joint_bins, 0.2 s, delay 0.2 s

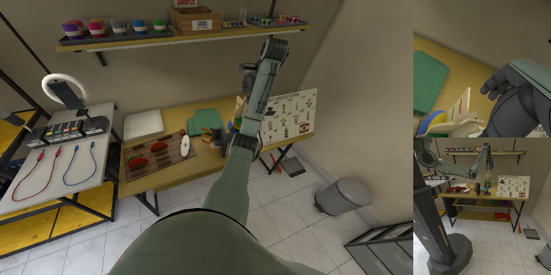R joints 34 63 83 14 -111 -12, 703 -342 1165, 0 1 -100, 98 -22 0, 90, tips 20 2 149, 27 111 150, 5 111 150, -16 111 146. Torso joints 564. Base. Head -11 48. Camera 108 -15 1543, 66 -13 -74, -19 -98 0

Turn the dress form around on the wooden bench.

129 117 135 127 134 125 198 128 128 128 128 128 128 128 128 128 128 128 128 128 128 128 128 128 128
